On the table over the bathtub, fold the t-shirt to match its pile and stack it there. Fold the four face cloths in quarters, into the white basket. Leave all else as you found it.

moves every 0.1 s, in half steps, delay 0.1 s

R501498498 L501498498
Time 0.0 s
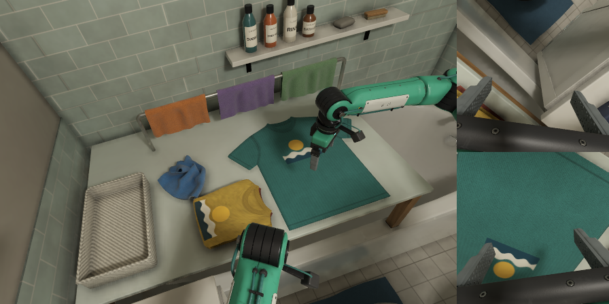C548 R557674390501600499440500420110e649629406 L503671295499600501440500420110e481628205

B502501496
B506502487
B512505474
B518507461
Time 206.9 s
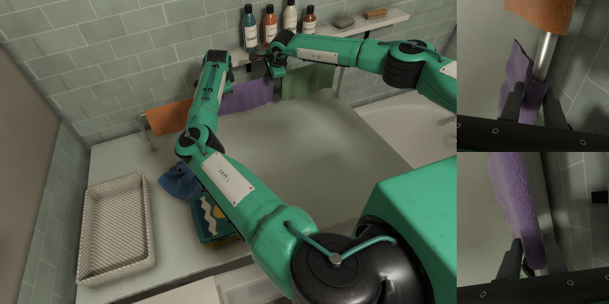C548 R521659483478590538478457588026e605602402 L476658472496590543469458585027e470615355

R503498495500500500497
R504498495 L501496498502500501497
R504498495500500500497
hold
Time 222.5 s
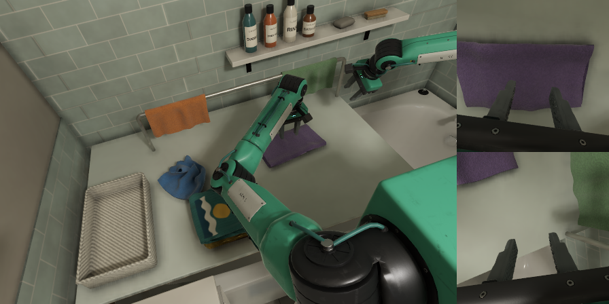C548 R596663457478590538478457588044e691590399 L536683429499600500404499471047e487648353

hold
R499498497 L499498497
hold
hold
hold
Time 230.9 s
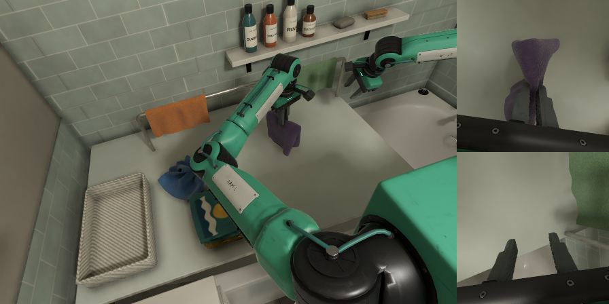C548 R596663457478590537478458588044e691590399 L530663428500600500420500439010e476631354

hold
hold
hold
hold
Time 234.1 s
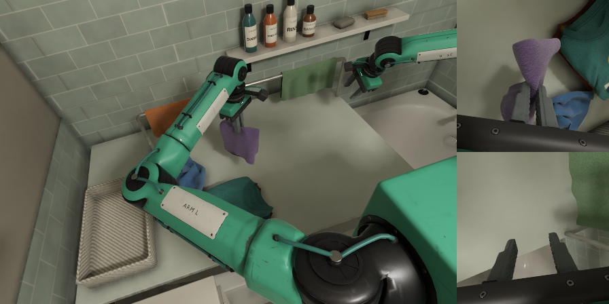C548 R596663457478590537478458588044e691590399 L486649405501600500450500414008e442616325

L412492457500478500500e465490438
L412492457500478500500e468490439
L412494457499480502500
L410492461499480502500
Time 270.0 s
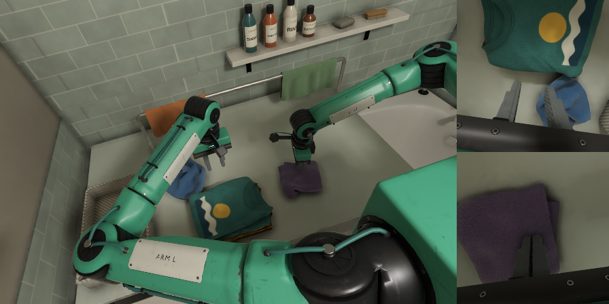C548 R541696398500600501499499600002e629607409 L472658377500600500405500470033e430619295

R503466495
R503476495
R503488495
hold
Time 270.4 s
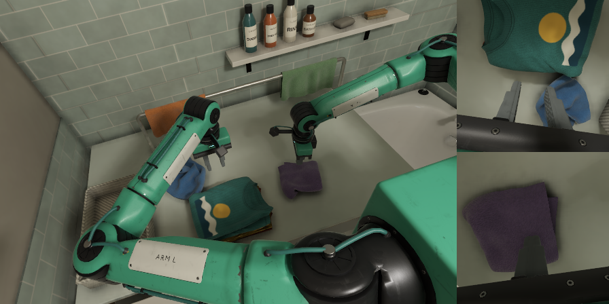C548 R541690397500600500499500600000e629604409 L472658377500600500405500470033e430619295

R503498499
R503498499502500501500
hold
hold
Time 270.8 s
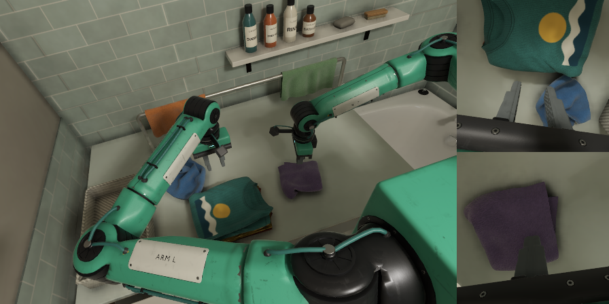C548 R541689397500600501499499600000e629604409 L472658377500600500405500470033e430619295

R507494503 L507500503500508500500
R513490506500498500510 L513500510500518500500
R520486509500494500507 L519502515500526500500
R525482512498494499506 L522504519500532500500
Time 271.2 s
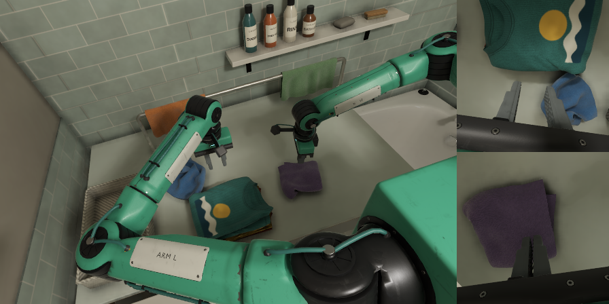C548 R544688398500600501497499600004e632603409 L474658379500600500402500481033e431619298

R529480513498494499500 L524506520502534501500
R527482513500492500505 L527506519502534501503
R526482514500492500500 L527508517500534500500
R526484514500494500503 L527508519500534500500
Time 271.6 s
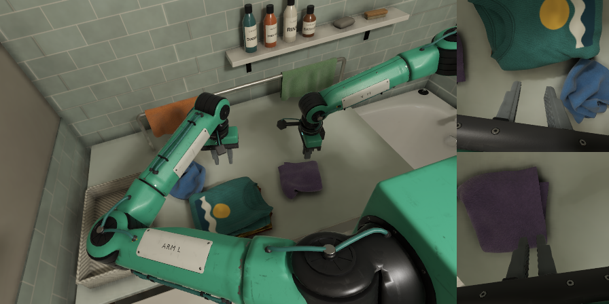C548 R549684402500600500492500600012e638600410 L479660383500600500400500507033e433621304

R527484517500494500500 L529510518500534500500
R527484517500494500500 L529510518500534500500
R527486517500492500500 L530512516500534500500
R528488515500490500504 L531512514500534500500e510502527
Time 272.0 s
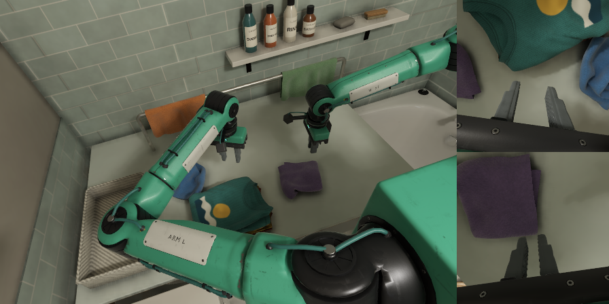C548 R555681406500600500487500599015e644598410 L485663387500600500405500532036e436623310

R530488516500490500500 L531514514500534500500
R527488517500490500500 L532514517503534499500
R527490519500490500500 L535516516503534499500
R527490519500490500505 L533518515500534500500
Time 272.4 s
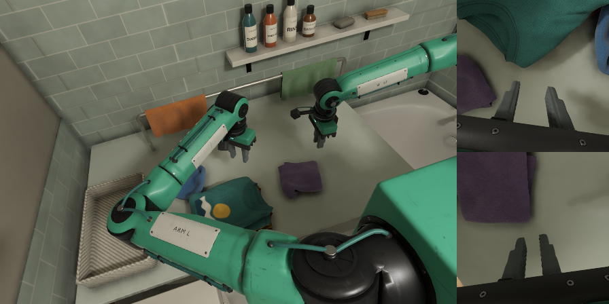C548 R560679410500600500479500598019e650597410 L491667391500600500417500556036e438624315

R528490520500490500500 L533520515500534500500
R528490520500490500500 L533520515500534500500
R530492520500490500500e523490497 L535522514500534500500
R529492522500490500504 L537524515500534500500
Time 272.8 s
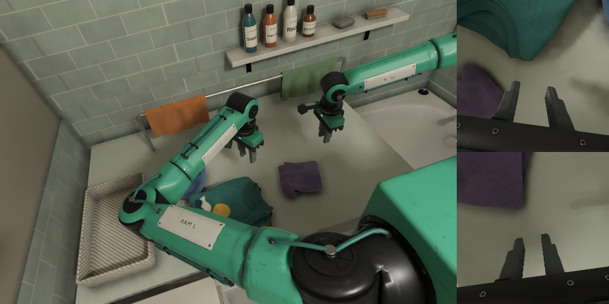C548 R567677415500600500471500596028e656595410 L499672395500600500437500577036e442627321

R531490523500490500500 L538526513502534501500
R534488527500490500500 L541528512502534501500
R538490528500490500500 L544530514500534500500
R539490531500488500505 L546532515498534499500e527510532
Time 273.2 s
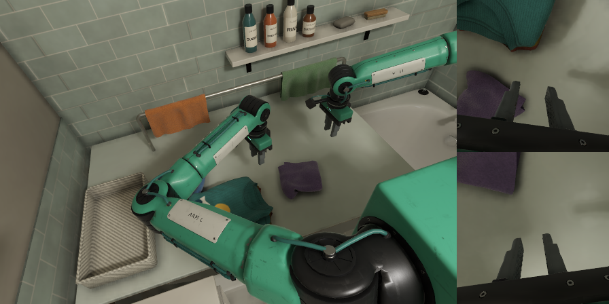C548 R574675421500600500463500593033e663594409 L508679398500600500459500591036e447630327

R542490539500482500500 L551538514496534498500
R545490545500474500500 L553544513496534498500
R550490549501472498500 L558552513496532498500
R549488551501474498503 L558552513495530497500
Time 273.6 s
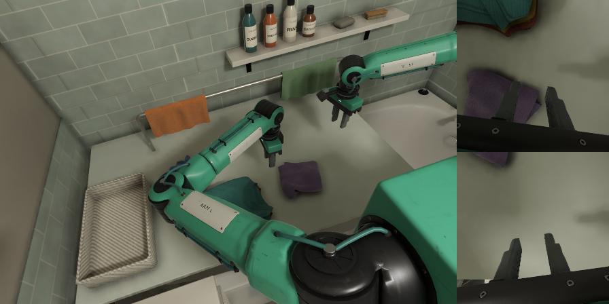C548 R583674430500600500449500586033e670594407 L518688401500600497480503598036e455634335

R540490543500480500500 L547542508496524498500
R529494529500486500500 L531528505498516499500
R512496512 L514514502
L505502498500502500500
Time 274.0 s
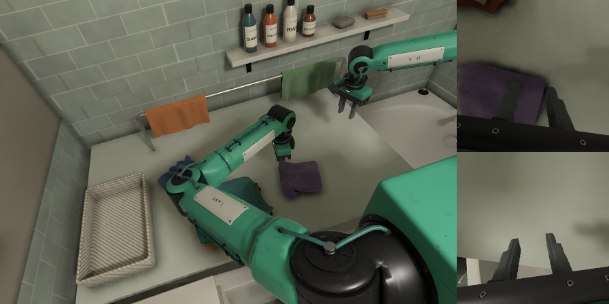C548 R589673437500600500439500580036e675594406 L526695403500600494493506600036e461637339

R499498497 L499498497
hold
hold
hold
L497498497
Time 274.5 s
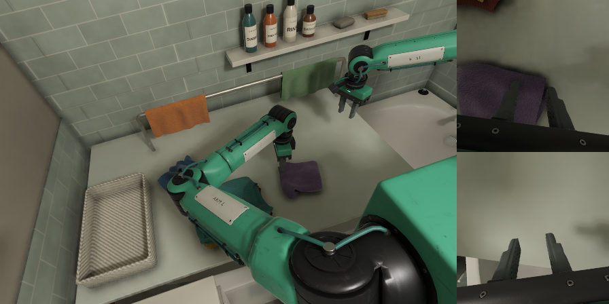C548 R589673437500600500440500580036e675594406 L526695403500600494493506600036e461637339

R498498495
hold
R499498497
hold
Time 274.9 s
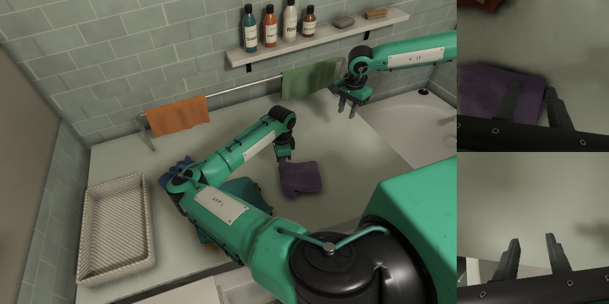C548 R589673437500600500440500580036e674594406 L525695403500600494493506600036e460637339

hold
L498504499
L499510502
L499516502
L499520502
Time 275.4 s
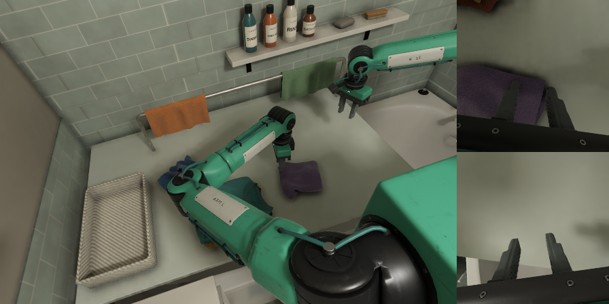C548 R589673437500600500440500580036e674594406 L525697404500600494493506600036e461638339

L499522502498500499500
L501522503
L501516503
L499510502
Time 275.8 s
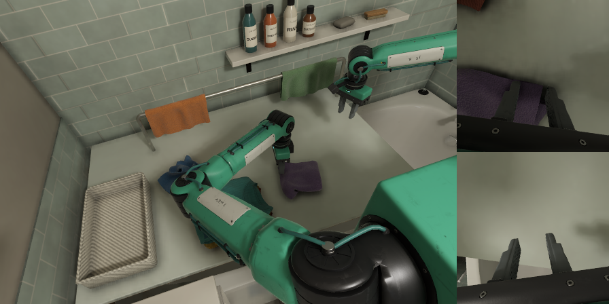C548 R589673437500600500440500580036e674594406 L525702405501600493493507599036e462640339

L500504500
L501502498
hold
hold
hold
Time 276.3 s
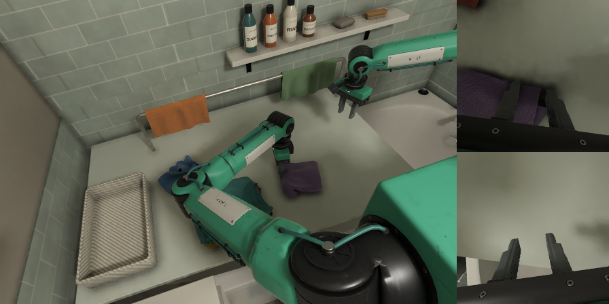C548 R589673437500600500440500580036e674594406 L525703405501600493493507599036e463641339

hold
L499502497
hold
L499500497500500500494
L500500496
L502502492500500500493
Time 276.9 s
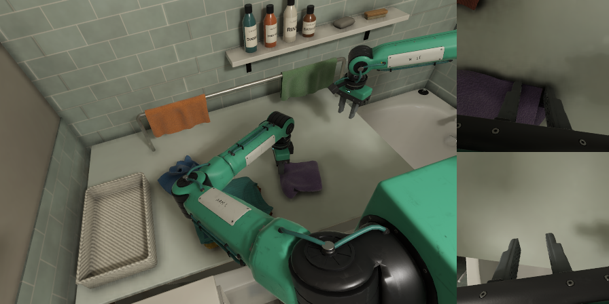C548 R589673437500600500440500580036e674594406 L525703404501600493493507599024e463641339

L501502489
L500500491502500501494
L500500491
L502502492500500500494
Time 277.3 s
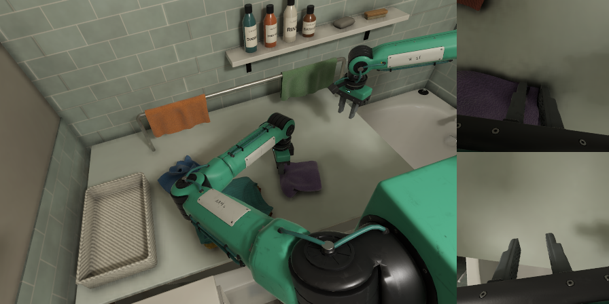C548 R589673437500600500440500580036e674594406 L525703403500600493493507600018e462641338

L502502492
L500500491500500500496
L501502489
L500502491500498500494
